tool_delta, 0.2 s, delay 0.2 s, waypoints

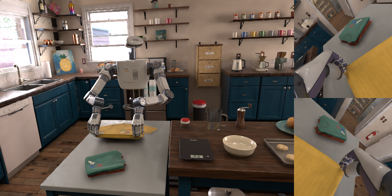R -369 595 1274, 0 100 -1, -13 -1 -99, 0, tips 14 50 120, 21 58 126, 3 57 125, -13 51 122, -27 53 109. L -98 595 1238, 0 100 -1, 14 1 99, 0, tips 18 -47 121, 23 -60 126, 4 -51 123, -12 -51 122, -28 -53 109. Base. Camera 1481, -1 27 96, 100 4 0

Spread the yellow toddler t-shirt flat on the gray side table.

R500502470501500500500t506530481i498476489m501490494r500500500l500501500 L500499470499501500500t503468480i497527488m501505497r500499500l500499500 B500500499
